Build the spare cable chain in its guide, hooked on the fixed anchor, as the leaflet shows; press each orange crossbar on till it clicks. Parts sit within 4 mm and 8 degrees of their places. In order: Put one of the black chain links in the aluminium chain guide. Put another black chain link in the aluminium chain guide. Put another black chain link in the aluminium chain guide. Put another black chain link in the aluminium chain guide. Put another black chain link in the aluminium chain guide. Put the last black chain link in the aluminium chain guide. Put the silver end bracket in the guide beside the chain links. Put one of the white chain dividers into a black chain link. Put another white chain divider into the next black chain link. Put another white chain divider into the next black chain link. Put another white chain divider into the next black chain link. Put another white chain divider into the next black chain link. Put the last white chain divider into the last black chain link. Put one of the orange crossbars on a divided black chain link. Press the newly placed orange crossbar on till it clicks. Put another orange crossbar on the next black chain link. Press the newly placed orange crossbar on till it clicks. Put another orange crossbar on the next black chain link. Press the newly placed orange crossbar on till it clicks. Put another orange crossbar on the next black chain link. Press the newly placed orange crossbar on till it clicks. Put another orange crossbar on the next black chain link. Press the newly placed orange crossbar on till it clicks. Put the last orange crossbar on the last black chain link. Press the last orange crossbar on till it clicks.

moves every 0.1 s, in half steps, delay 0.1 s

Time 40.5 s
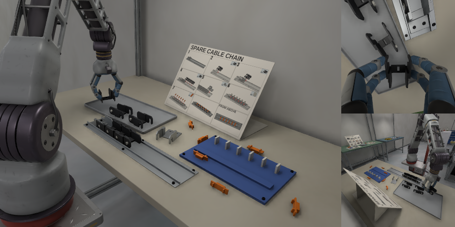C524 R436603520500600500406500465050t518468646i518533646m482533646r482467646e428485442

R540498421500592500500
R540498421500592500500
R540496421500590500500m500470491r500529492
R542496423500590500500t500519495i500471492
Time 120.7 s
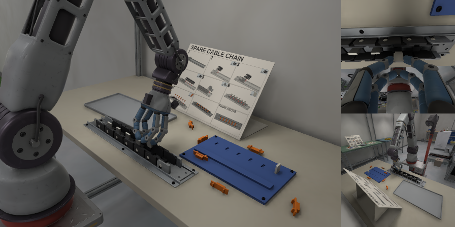C524 R482607437470591470570499429018t518484647i518518647m482512644r482489644e458476414

Rt500511496i500485495m500493498r500507498
Rm500495498r500505498
Rt500509496i500487495m500499499r500501499
R500502500t500506497i500491497m500503501r500497501
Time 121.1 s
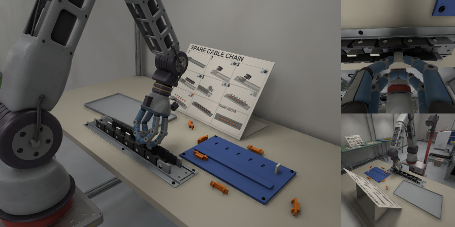C524 R482608437470591470570500429017t518485647i518518647m482507643r482494643e459476414

R500508500502500500500t500505498i500492498m500505502r500495502
R500512500t500506498i500491497m500503501r500497501
R500512500502500500500t500509497i500487496m500498499r500502499
R500510500t500510496i500486495m500495498r500505498
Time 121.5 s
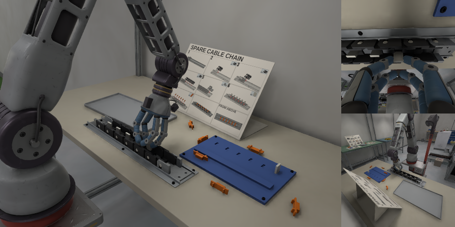C524 R482609437470591471570500429018t518484647i518518647m482511644r482490644e460477415

R500510500502500500500t500511496i500485495m500495498r500505498
R500512500t500510496m500497499
R500512500i500486496m500499500r500501500
R500512500t500509497i500487496
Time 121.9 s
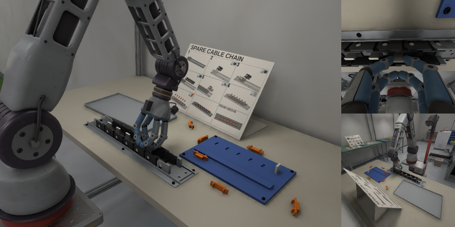C524 R482612437470591472570501429017t518485647i518518647m482508643r482494643e461477415

R500510500t500508497i500488496m500501500r500499500
R500508500m500501501
Rt500507498i500490497m500502501r500498501
Rm500502501r500498501
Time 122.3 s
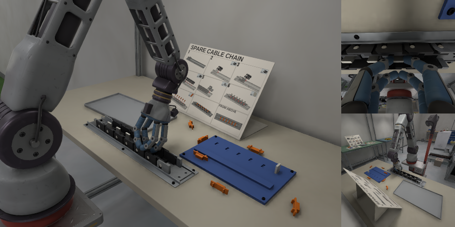C524 R482614437470591472570501429017t518485647i518518647m482508643r482493643e462478417

Rr500498501
Rt500506498i500491497m500502501r500498501
Rt500503499i500496499m500501500r500499500
Rt500500499i500499500m500499500r500501500
Rt500499500i500501500m500499500r500501500
Rm500501500r500500499
Rt500499500i500501500r500499500
Rt500499500i500501500m500502500r500498500
Rt500495500i500505500m500505500r500494501
Rt500494499i500506499m500509501r500489501
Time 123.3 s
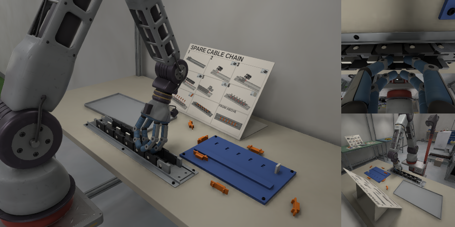C524 R482614437470591472570501429022t518482647i518520647m482511644r482491644e462478417

Ri500504500m500509502r500489502
Rt500498500i500500499m500507502
Rm500505501r500495501
hold
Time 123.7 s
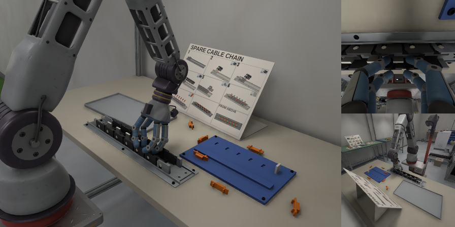C524 R482614437470591472570501429032t518476646i518524647m482520646r482480646e462478417

R500494500
R500480500
R508464499500504500500
R519448495500510498500
